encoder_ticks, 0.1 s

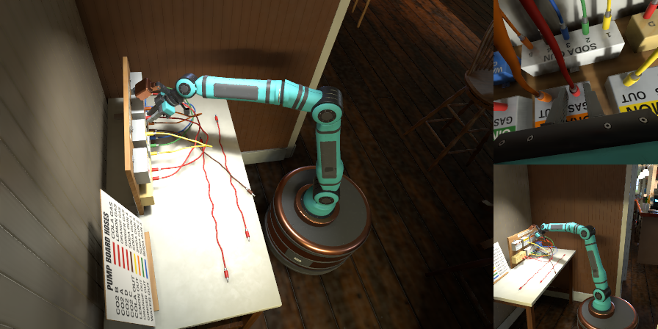R joints 26 13 85 24 40 -34, 882 -338 217, 72 -6 -69, 9 100 0, 28. Camera 907 648 1229, -28 -52 -81, -94 31 12
2346,2201,3011,2322,2502,1664,28

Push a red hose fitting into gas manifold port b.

2353,2181,3022,2333,2508,1652,28
